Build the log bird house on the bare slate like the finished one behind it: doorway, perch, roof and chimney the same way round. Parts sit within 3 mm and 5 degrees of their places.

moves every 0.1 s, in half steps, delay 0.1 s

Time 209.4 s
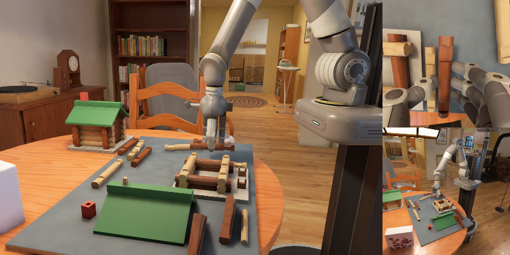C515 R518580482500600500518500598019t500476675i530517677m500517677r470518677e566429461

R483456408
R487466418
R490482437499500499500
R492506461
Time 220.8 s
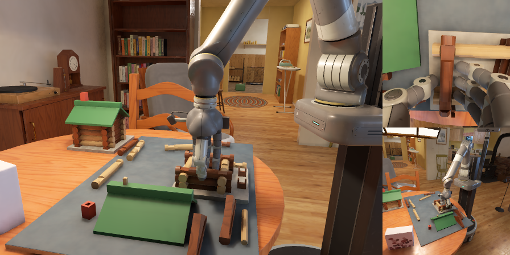C515 R508580428501600502520498598030t500473676i530525678m500525678r470526678e568434433

R503450513
R511462533
R521482554
R529496581
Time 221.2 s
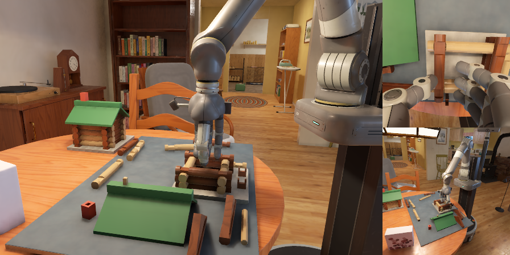C515 R510571433500600502520498598030t500472676i530525678m500525678r470526678e574429438

R536500601500498500500
R541500610497498500500
R543502612
R540508606
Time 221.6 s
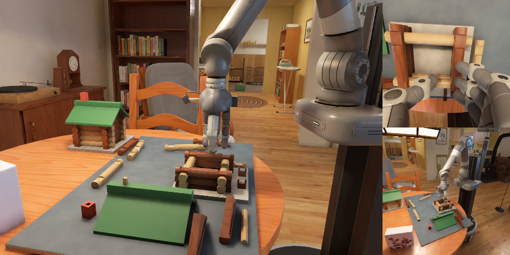C515 R518571456500600500519500598030t500472676i530525678m500525678r470526678e578425448

R534518593500498500500
R523532568
R514542543
R510546523
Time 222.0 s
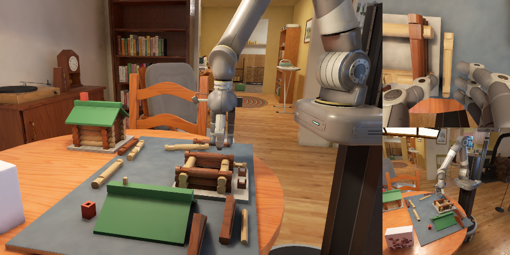C515 R524577474500600499518501598030t500472676i530525678m500525678r470526678e576424456

R505542512
R501530504
R500518500
hold
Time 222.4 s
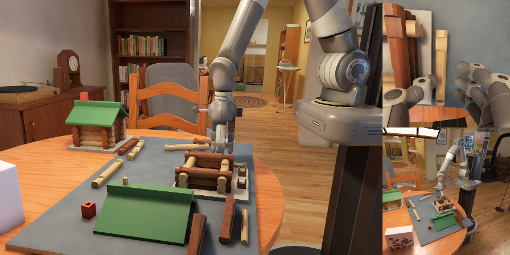C515 R525585476500600500518500598030t500472676i530525678m500525678r470526678e568428457

hold
hold
hold
R499510499
R499520499
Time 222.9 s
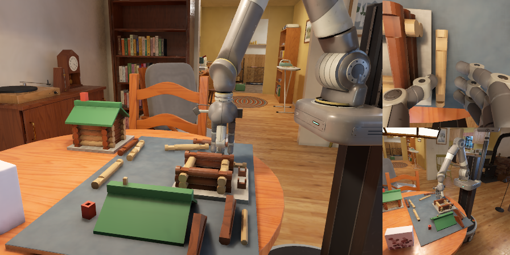C515 R525585476500600500518500598030t500472676i530525678m500525678r470526678e567428457

R497524497
R499526499
R500520500
R501512499
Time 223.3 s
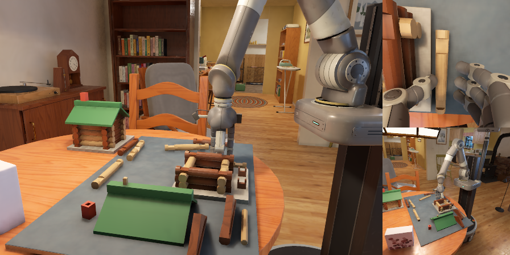C515 R525590476500600500518500598030t500472676i530525678m500525678r470526678e562431458

R501508504
R502508509t500499500
R502506509
R504506507503500500500
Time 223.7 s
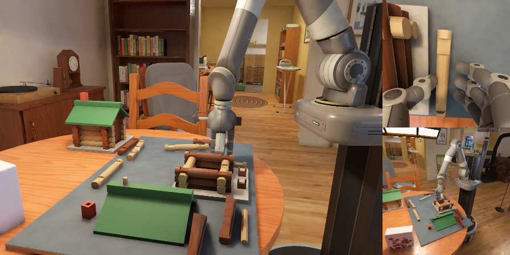C515 R525592477500600499518501598030t500472676i530525678m500525678r470526678e561432460

R501508504
R500508500i500496500m500495500r500496500
R499506496i500495500r500495500
R499504493i500495500m500495500
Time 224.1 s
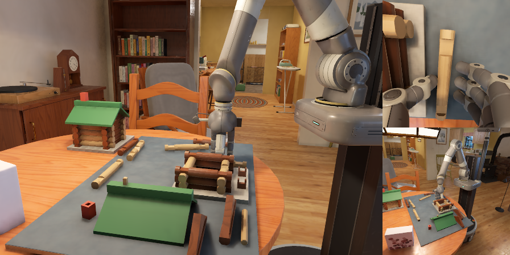C515 R525593478500600500518500598029t500472676i530525678m500525678r470525678e559433460

Ri500495500m500494500r500495500
Ri500495500r500495500
Rt500502500i500499500m500499500r500499500
Rt500507498i500498499m500498499r500498499
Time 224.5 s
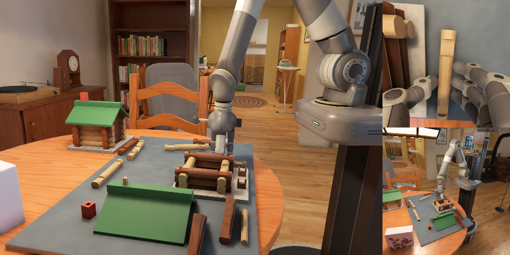C515 R525593477499600499519501598022t500474676i530519678m500518678r470519678e559433461

Rt500512496i500496498m500496498r500497498
Rt500513495i500494497m500493497r500495497
Rt500512496i500493498m500492497r500493498
Ri500493498
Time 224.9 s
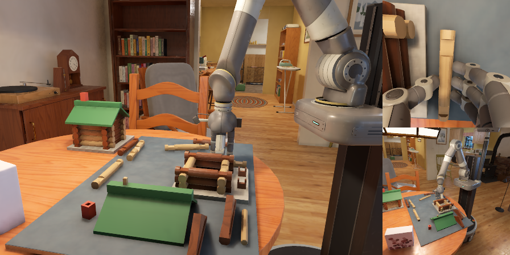C515 R525593477499600499518501598018t500477675i530518678m500518678r470519677e559433461

hold
hold
R500488497
R499470496
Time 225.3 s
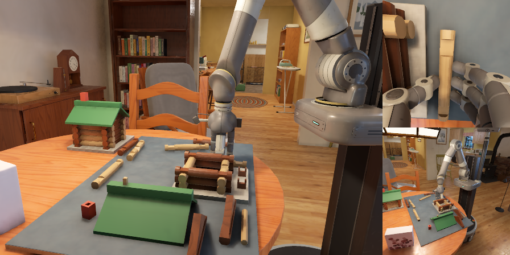C515 R525593477500600499519501598018t500477675i530518678m500518678r470518678e559433461

R498442494
R493420493501498499500
R483424483501492499500
R472440471500484500500
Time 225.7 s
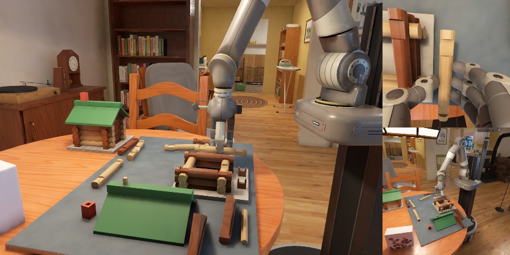C515 R524579475499600500517500599018t500477675i530518678m500518678r470518678e570427456

R464460462499462499500
R459476456501440499500
R459488456500428500500
R461494459499422499500
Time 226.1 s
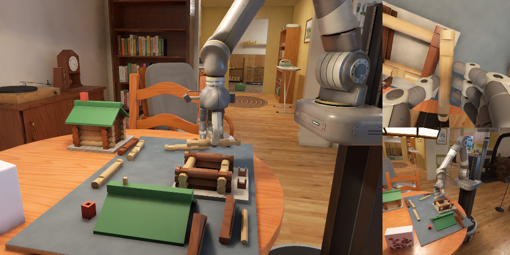C515 R516572466500600501482499598018t500477675i530518678m500518678r470518678e576424454

R464498462500422500500
R464500462499422501500
R464498462497422500500
R463498461500424500500
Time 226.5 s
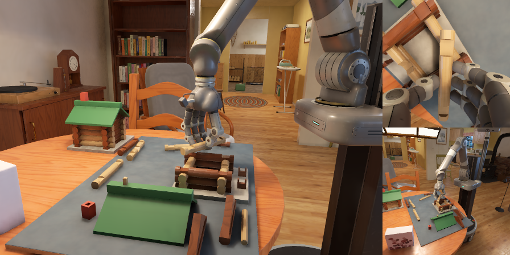C515 R508571458500600500428500570018t500477675i530518678m500518678r470518678e572426454

R461500459500430500500
R463500458499440501500
R469502468499458501500
R479504479500476500500
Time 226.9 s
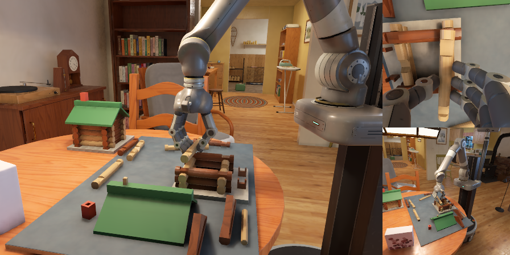C515 R499571449500600500404500526018t500477675i530518678m500518678r470518678e567429454

R488510487
R496512496
R500506500499500501500
hold
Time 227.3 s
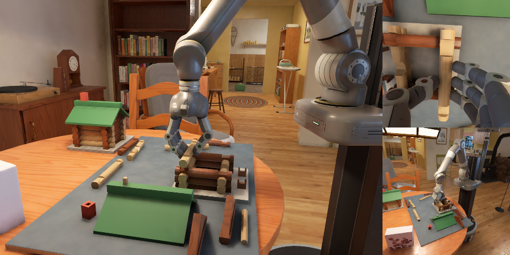C515 R497573447500600500402500520018t500477675i530518678m500518678r470518678e563431453

hold
R499506496499500496500
R498512494498500491500
R496518496499500493500
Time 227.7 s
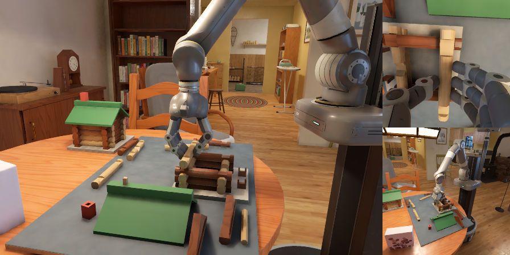C515 R497574446502600499402502519018t500477675i530518678m500518678r470518678e563431453

R497518497
R501516499
R501510501t500509497i500495498m500495498r500496498
R501506501t500503499i500498499m500498499r500499499
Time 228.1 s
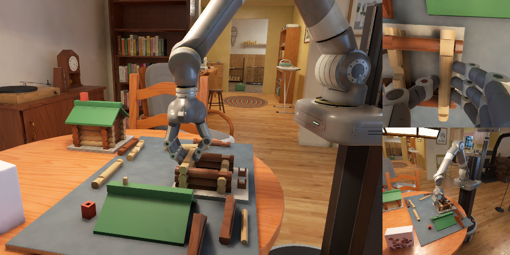C515 R497578445504600499402505519018t500477675i530518678m500518678r470518678e559434453

Rt500499500i500501500m500501500r500501500
R500502500t500498500i500502500m500502500r500502500
Rt500497500i500503500m500503500r500503500
Rt500497500i500503500m500503500r500503500
Rt500497500
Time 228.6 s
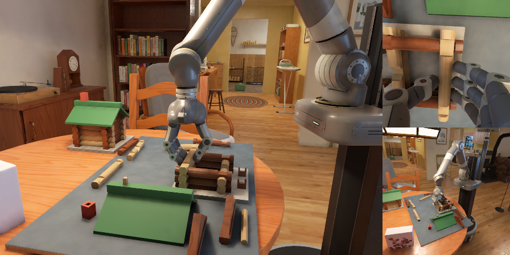C515 R497578445504600499402504519022t500475675i530520678m500520678r470520677e558434453

R500498500t500499500i500504500m500504500r500504500
R500486500
R500472500i500503500m500503500
R498458504
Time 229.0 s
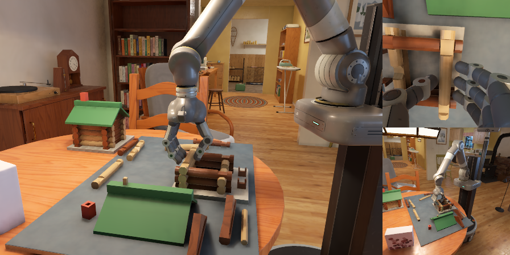C515 R497576445504600499402504519029t500472675i530524678m500524678r470524677e559434453

R491452511
R474466528
R456490547
R436506567500496500500
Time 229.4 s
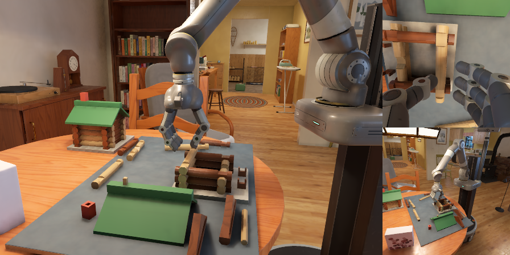C515 R493568450504600499402504519030t500472675i530525678m500525678r470525677e563431455

R423512582
R419512590500494503500
R418512591501492504500
R415512591501494504500
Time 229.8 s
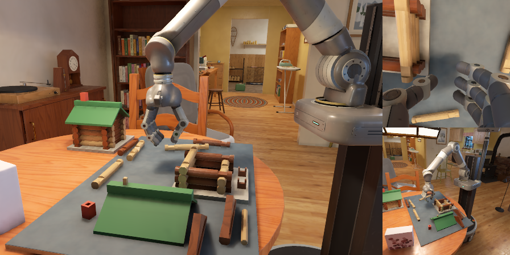C515 R476570468503600499401503515030t500472675i530525678m500525678r470525677e552438461

R415514591501494504500
R418514591501494504500
R420512587501494504500
R430512575
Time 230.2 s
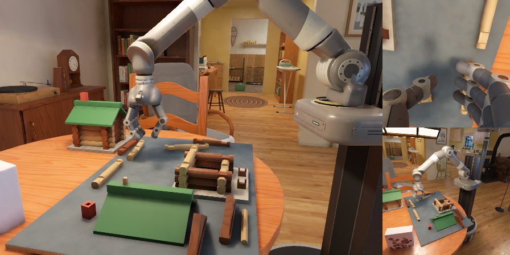C515 R457573489502600500401502510030t500472675i530525678m500525678r470525677e540451471

R445516559500498503500
R467526538
R482536519
R488538511
